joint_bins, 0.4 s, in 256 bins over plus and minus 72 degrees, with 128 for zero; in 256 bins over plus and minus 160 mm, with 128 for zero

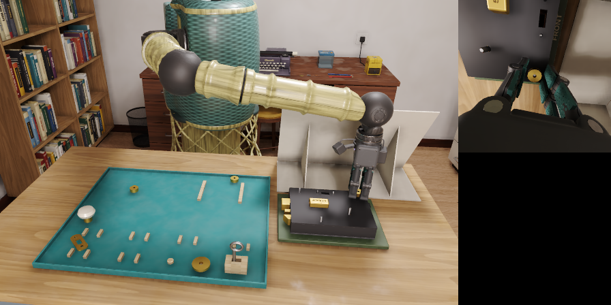R joints 96 2 78 77 99 80 -166, 763 237 75, 0 0 -100, -85 52 0, 33. Torso joints 623. Base. Camera 1492 -305 641, -85 21 -48, 24 97 0

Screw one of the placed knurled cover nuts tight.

128 128 128 128 128 128 128 22 128 128 128 128
